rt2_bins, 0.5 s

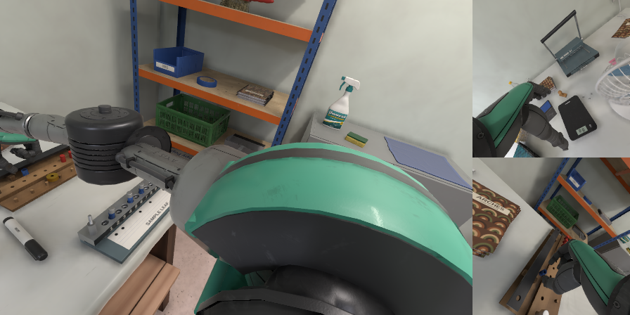R 699 -362 801, 0 -7 -100, 9 -99 7, 14, tips 15 26 124, 15 68 125, 7 43 74, -10 40 66, -21 39 60. L 516 242 1132, 0 0 -100, -100 0 0, 96, tips 15 12 123, 21 -106 124, 4 -106 125, -13 -107 122, -28 -104 102. Base. Head -72 30. Camera 129 -86 1226, 15 -82 -55, -93 -31 22

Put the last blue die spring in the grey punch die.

0 128 128 113 128 128 128 246 128 134 128 128 122 128 128 128 128 128 128 128 128 128 128 128 128 128 128 128 128 0 128 128 128 128 128 128 128 128 128 128 128 128 128 128 128 128 128 128 128 128
